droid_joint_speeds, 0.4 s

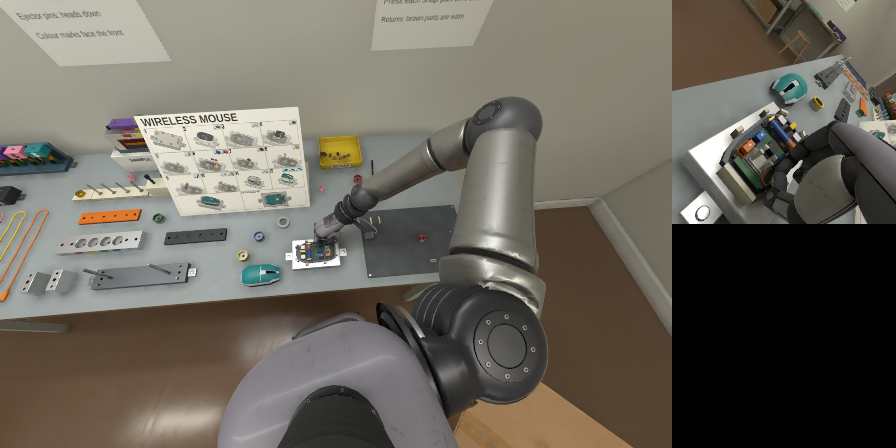R joints 105 42 27 109 -5 -17 -104, 367 -85 31, -10 7 -99, 12 99 6, 0, tips 15 34 90, 16 44 92, 5 36 62, -8 34 55. Torso joints 818. Base. Head -20 64. Camera 109 -23 685, 42 -15 -90, -34 -94 0

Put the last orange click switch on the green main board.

[0.09, 0.00, -0.04, 0.06, 0.00, -0.01, 0.04, 1.00, 0.000, -0.011, 0.001, -0.001, 0.013, 0.001, -0.002, 0.000, 0.000, -0.002, 0.000, -0.002, 0.000, 0.000, 0.000, 0.000, 0.00, 0.00]
